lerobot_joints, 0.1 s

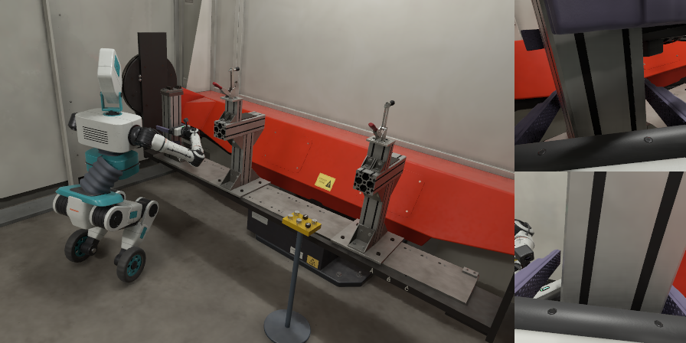R joints 52 38 -51 87 -40 46 -76, 553 -5 225, 16 99 0, 99 -16 0, 128. L joints 57 31 -87 103 -46 -31 -74, 574 -74 134, 72 -69 2, -69 -72 -1, 128. Torso joints 39. Base. Camera -1538 -1502 1043, 85 33 -41, 39 -92 7
{"right_j1.pos": 52.2, "right_j2.pos": 38.1, "right_j3.pos": -50.6, "right_j4.pos": 87.2, "right_j5.pos": -40.2, "right_j6.pos": 45.7, "right_j7.pos": -75.9, "right_grip.pos": 100, "left_j1.pos": 57.2, "left_j2.pos": 30.7, "left_j3.pos": -87.0, "left_j4.pos": 102.7, "left_j5.pos": -45.9, "left_j6.pos": -30.7, "left_j7.pos": -74.1, "left_grip.pos": 100, "t1.pos": 38.6, "forward.pos": 0.0, "left.pos": 0.0, "turn_left.pos": 0.0}

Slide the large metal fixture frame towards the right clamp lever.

{"right_j1.pos": 50.8, "right_j2.pos": 38.9, "right_j3.pos": -50.0, "right_j4.pos": 91.4, "right_j5.pos": -39.7, "right_j6.pos": 46.4, "right_j7.pos": -77.4, "right_grip.pos": 100, "left_j1.pos": 57.4, "left_j2.pos": 29.8, "left_j3.pos": -88.1, "left_j4.pos": 105.2, "left_j5.pos": -47.1, "left_j6.pos": -29.8, "left_j7.pos": -75.8, "left_grip.pos": 100, "t1.pos": 39.1, "forward.pos": 0.2, "left.pos": 0.1, "turn_left.pos": 0.0}
